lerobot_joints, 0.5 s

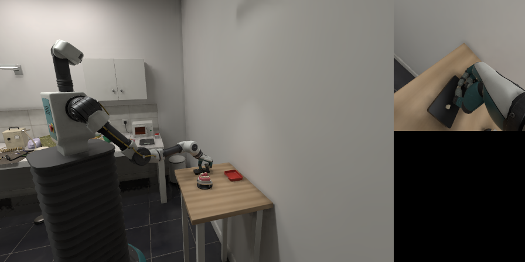R joints 31 14 60 1 -54 16, 606 -387 871, 4 -1 -100, 94 -34 4, 1, tips 17 33 106, 19 54 107, 6 44 73, -10 40 65, -21 39 58. Torso joints 441. Base. Camera -279 -1104 1441, 72 64 -25, 66 -75 -2
{"j1.pos": 30.9, "j2.pos": 13.6, "j3.pos": 60.3, "j4.pos": 1.5, "j5.pos": -53.7, "j6.pos": 16.3, "grip.pos": 1, "thumb_x.pos": 17.4, "thumb_y.pos": 33.4, "thumb_z.pos": 106.1, "index_x.pos": 18.9, "index_y.pos": 54.0, "index_z.pos": 107.5, "middle_x.pos": 6.2, "middle_y.pos": 43.9, "middle_z.pos": 72.7, "ring_x.pos": -9.8, "ring_y.pos": 40.0, "ring_z.pos": 64.6, "little_x.pos": -21.4, "little_y.pos": 39.3, "little_z.pos": 58.1, "t1.pos": 441.4, "forward.pos": 0.0, "left.pos": 0.0, "turn_left.pos": 0.0}

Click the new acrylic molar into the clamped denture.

{"j1.pos": 30.9, "j2.pos": 13.6, "j3.pos": 60.2, "j4.pos": 1.4, "j5.pos": -53.7, "j6.pos": 16.3, "grip.pos": 0, "thumb_x.pos": 17.5, "thumb_y.pos": 34.5, "thumb_z.pos": 105.6, "index_x.pos": 18.8, "index_y.pos": 52.2, "index_z.pos": 106.3, "middle_x.pos": 6.2, "middle_y.pos": 43.9, "middle_z.pos": 68.4, "ring_x.pos": -9.8, "ring_y.pos": 40.9, "ring_z.pos": 61.4, "little_x.pos": -21.4, "little_y.pos": 40.3, "little_z.pos": 55.6, "t1.pos": 441.4, "forward.pos": 0.0, "left.pos": -0.1, "turn_left.pos": 0.0}
